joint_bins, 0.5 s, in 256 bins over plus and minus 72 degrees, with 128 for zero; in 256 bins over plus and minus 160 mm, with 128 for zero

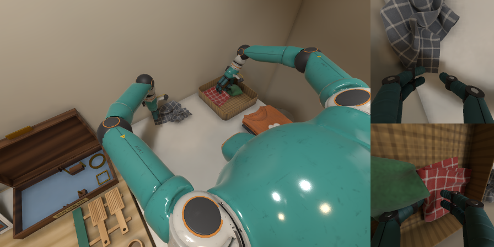R joints 71 59 -70 58 116 -66 -87, 580 -302 833, 7 45 -89, -4 89 45, 32, tips 0 -25 146, 12 24 146, -12 24 147. L joints 91 35 -83 59 -90 73 -153, 607 117 861, 8 -2 -100, -95 28 -9, 27, tips 0 23 145, 12 -22 146, -12 -22 147. Torso joints 474. Base. Camera 1 254 1545, 55 -27 -79, -53 -85 -8

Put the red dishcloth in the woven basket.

136 135 127 139 122 122 140 66 128 128 128 128 128 128 128 128 128 128 128 128 128 128 128 128 56 128 128 128 128 128 128 128 128 128 128 128 128 128
